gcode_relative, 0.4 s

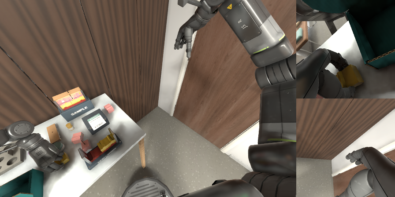R 523 -294 1283, 0 0 -100, 100 0 0, 96, tips 15 -12 123, 21 106 124, 4 106 125, -13 107 122, -28 104 102. L 327 386 866, 15 -1 -99, 82 56 12, 38, tips 15 -21 124, 23 -75 125, 5 -74 124, -9 -40 58, -21 -40 52. Base. Camera 79 -19 1435, 71 -18 -68, -24 -97 0

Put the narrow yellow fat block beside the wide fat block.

T2 G91 G1 X0.2 Y-1.2 Z17.6 A0.0 B0.0 C0.0 S23.2
T2 M100 (ring) -0.9 -0.9 -0.3
T2 M100 (little) -0.4 -0.9 -0.7
